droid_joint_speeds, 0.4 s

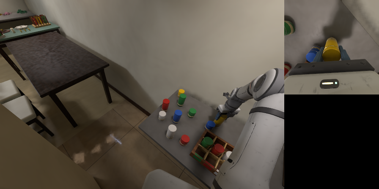R joints 10 48 90 0 41 -37, 650 -103 74, 0 0 -100, 45 -89 0, 48. Torso joints 539. Base. Camera -2 184 773, 64 30 -71, 42 -91 0

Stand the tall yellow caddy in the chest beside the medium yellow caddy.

[0.01, -0.09, 0.02, 0.00, 0.06, -0.01, 0.64, 0.000, 0.000, 0.000, 0.000]
